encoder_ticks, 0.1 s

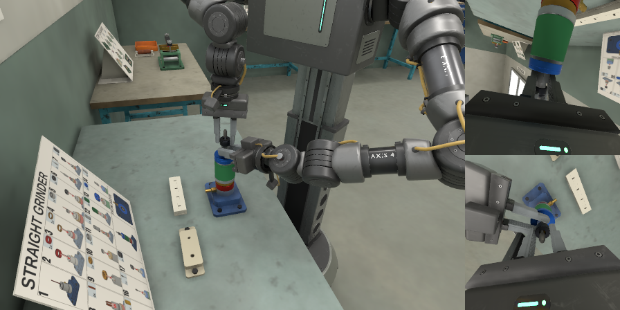R joints 102 -4 -116 111 -61 2 -14, 400 -6 213, 0 0 -100, 60 -80 0, 28. L joints 51 39 -93 108 -10 12 46, 400 -2 179, -2 -96 -26, 100 -1 0, 22. Torso joints 860. Base. Camera 879 464 607, -61 -56 -55, -69 73 2
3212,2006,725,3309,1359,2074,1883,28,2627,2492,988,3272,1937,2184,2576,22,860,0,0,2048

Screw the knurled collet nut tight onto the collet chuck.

3186,2018,759,3305,1316,2064,2228,18,2627,2492,988,3272,1937,2184,2574,0,860,0,0,2048
